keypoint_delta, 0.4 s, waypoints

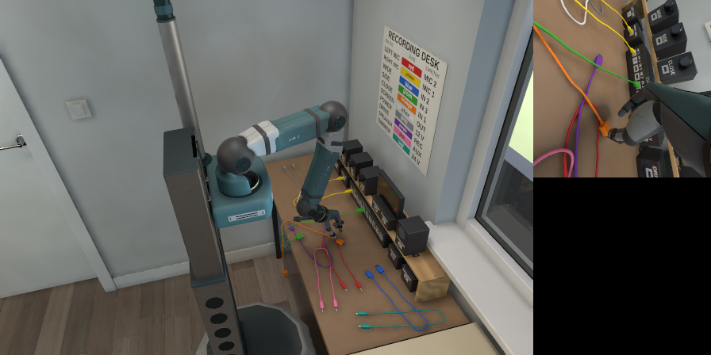R 181 1169 1145, 33 91 -23, 57 0 82, 17, tips 15 25 125, 15 69 126, 6 43 74. Base. Camera 1219, -5 60 80, 100 9 0

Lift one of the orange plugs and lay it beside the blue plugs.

R500500497497500496503500503t500500500i500500500m500500500 B500500500
